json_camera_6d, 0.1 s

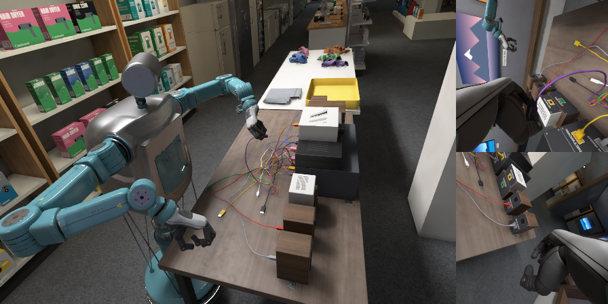R -81 268 735, 15 95 27, 98 -17 5, 9, tips 17 30 106, 18 64 108, 7 44 75. L 157 -61 1122, 68 71 19, 33 -53 78, 2, tips 18 -34 106, 18 -57 108, 7 -46 62. Base. Camera 830, -12 -84 -52
{"right": {"position": [-0.081, 0.268, 0.735], "rotation": [-0.096, -0.253, 0.963, 0.984, -0.168, 0.054], "gripper": 0.009, "thumb": [0.017, 0.030, 0.106], "index": [0.018, 0.064, 0.108], "middle": [0.007, 0.044, 0.075]}, "left": {"position": [0.157, -0.061, 1.122], "rotation": [-0.653, 0.469, 0.595, 0.333, -0.528, 0.781], "gripper": 0.002, "thumb": [0.018, -0.034, 0.106], "index": [0.018, -0.057, 0.108], "middle": [0.007, -0.046, 0.062]}, "base": [0.000, 0.000, 0.000]}

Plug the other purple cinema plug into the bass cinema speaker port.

{"right": {"position": [-0.081, 0.267, 0.736], "rotation": [-0.096, -0.252, 0.963, 0.984, -0.167, 0.054], "gripper": 0.009, "thumb": [0.017, 0.030, 0.106], "index": [0.017, 0.064, 0.107], "middle": [0.007, 0.044, 0.075]}, "left": {"position": [0.158, -0.062, 1.123], "rotation": [-0.653, 0.469, 0.594, 0.333, -0.527, 0.782], "gripper": 0.000, "thumb": [0.019, -0.047, 0.099], "index": [0.022, -0.044, 0.100], "middle": [0.007, -0.046, 0.061]}, "base": [0.000, 0.016, 0.000]}
